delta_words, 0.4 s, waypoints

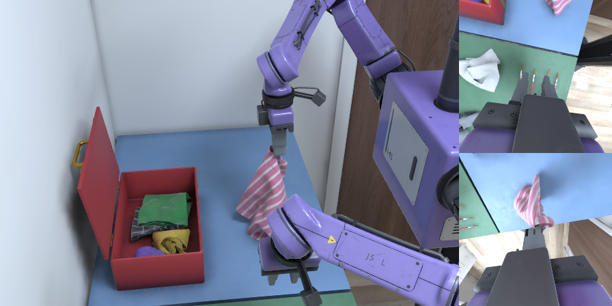R 104 649 950, 6 100 1, -10 -1 99, 2. L 84 701 618, -4 93 37, 99 0 10, 30. Base. Camera 890, -1 57 82, 100 2 0

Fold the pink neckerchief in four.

R left 4 down 46 away 39 tipaway 0 open 1 L right 0 B500500500
